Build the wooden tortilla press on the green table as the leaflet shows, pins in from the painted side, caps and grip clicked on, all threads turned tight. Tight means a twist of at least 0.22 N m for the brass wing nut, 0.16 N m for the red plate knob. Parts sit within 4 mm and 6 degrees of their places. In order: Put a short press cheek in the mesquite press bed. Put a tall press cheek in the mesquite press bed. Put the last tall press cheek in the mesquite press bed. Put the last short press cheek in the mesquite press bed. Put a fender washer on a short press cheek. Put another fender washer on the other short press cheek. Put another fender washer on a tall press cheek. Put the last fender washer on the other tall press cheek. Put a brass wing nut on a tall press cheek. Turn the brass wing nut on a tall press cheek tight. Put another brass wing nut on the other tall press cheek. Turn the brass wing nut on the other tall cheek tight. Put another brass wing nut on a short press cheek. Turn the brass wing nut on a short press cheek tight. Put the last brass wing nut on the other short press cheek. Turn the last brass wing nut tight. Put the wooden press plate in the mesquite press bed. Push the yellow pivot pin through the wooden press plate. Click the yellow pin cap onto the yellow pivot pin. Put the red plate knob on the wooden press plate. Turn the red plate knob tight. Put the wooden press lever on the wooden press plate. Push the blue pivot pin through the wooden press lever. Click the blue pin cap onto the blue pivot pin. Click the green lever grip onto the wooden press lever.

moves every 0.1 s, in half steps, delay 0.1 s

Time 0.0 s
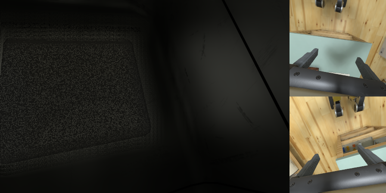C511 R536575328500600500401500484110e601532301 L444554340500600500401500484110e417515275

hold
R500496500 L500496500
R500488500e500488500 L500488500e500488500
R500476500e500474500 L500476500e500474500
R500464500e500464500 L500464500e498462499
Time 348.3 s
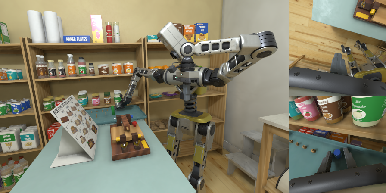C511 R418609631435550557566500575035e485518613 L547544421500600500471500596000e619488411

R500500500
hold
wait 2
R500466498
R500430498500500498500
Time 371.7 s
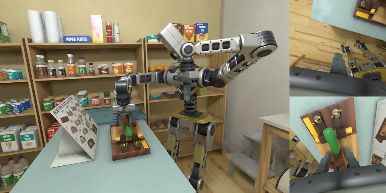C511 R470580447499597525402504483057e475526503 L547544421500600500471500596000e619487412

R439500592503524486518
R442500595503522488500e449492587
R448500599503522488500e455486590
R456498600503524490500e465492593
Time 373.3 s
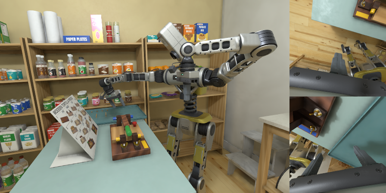C511 R449579537540590519418526552090e463526586 L547544421500600500471500596000e619487412

R530500607508524497500
R534500606508524497500
R540500604508524499500
R544498603510526499500
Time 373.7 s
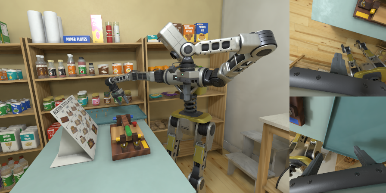C511 R456579560545588516429524567090e475525604 L547544421500600500471500596000e619487412

R550500599510526499500
R557500596512526499500e587470557
R563500593512528501500e588446545
R568500587514528501500e591426535
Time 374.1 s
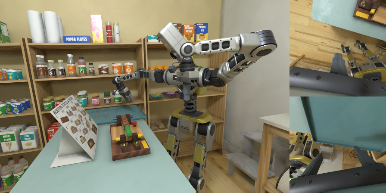C511 R467579581548587514444518581090e493522618 L547544421500600500471500596000e619487412

R574500582516528504500e588422521
R581500576516528504500e595432515
R578512568516526504500e587456511
R571530557514524503500e572476507
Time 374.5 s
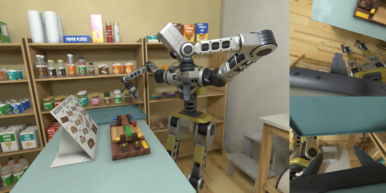C511 R484580598548587513462507592090e513506624 L547544421500600500471500596000e619487412

R552550541510518503500
R532562525506512503500
R515562512
R506556503
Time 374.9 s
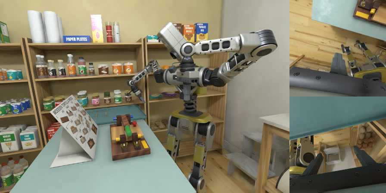C511 R493591606548587513473501596090e522503625 L547544421500600500471500596000e619487412

R500538500
R498516500
hold
R500500500
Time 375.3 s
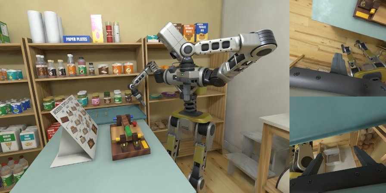C511 R494597606548587513473501596090e518506625 L547544421500600500471500596000e619487412

hold
R500518502e494512501
R498544504e480522502
R496556504502500500500e466526499
R494550501e466522497
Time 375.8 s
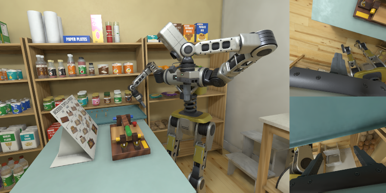C511 R494601607548587513473501596090e517508625 L548544421500600500471500596000e619487412

R492532499
R488514497
R482504496
R477502494
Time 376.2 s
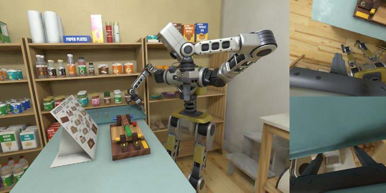C511 R492609607548587514473500596090e511511624 L547544421500600500471500596000e619487412

R471500491
R461500488
R459500488
R459500488
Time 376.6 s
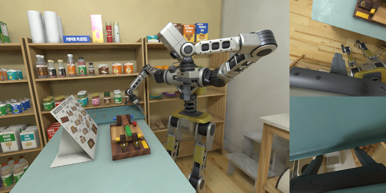C511 R486609605548586514473500596090e506513623 L547544421500600500471500596000e619487412

R459502488
R459502488
R459502488e475520491
R463502490
